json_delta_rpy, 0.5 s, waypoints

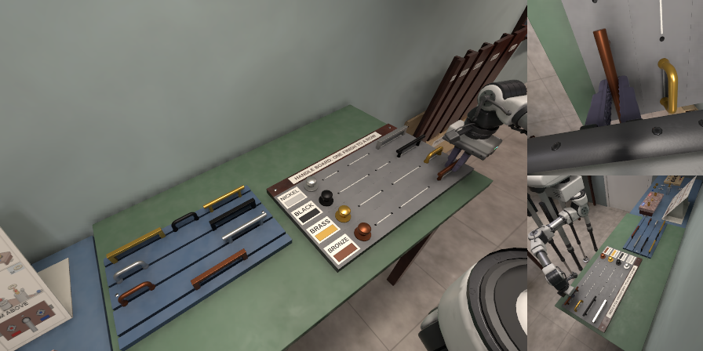R 501 -520 57, 4 1 -100, 100 1 4, 11. Base. Camera 310 203 613, 63 -32 -71, -53 -85 -8

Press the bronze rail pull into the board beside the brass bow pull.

{"arm": {"position": {"x": 0.2, "y": -0.1, "z": -13.6}, "grip": 0.00}, "base": {"forward": 0.0, "left": -0.1, "turn_left": 0.0}}
